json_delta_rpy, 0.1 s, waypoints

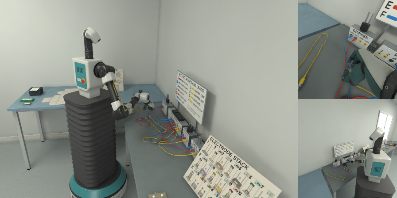R 388 -294 77, 8 42 -91, 94 -32 -7, 12, tips 17 28 106, 18 66 107, 6 43 74, -10 40 66, -21 39 60. Base. Camera -939 -1302 846, 75 56 -37, 61 -79 4

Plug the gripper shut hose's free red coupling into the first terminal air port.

{"arm": {"position": {"x": -42.3, "y": 11.0, "z": -3.2}, "rotation": {"roll": -0.9, "pitch": -3.5, "yaw": 25.4}, "thumb": {"thumb_x": 0.2, "thumb_y": 0.2, "thumb_z": 0.0}, "index": {"index_x": 0.0, "index_y": 0.0, "index_z": -0.1}, "middle": {"middle_x": 0.0, "middle_y": 0.0, "middle_z": 0.1}, "ring": {"ring_x": 0.0, "ring_y": 0.1, "ring_z": -0.6}, "little": {"little_x": -0.2, "little_y": 0.4, "little_z": -0.4}}, "base": {"forward": -0.3, "left": -0.3, "turn_left": 0.0}}
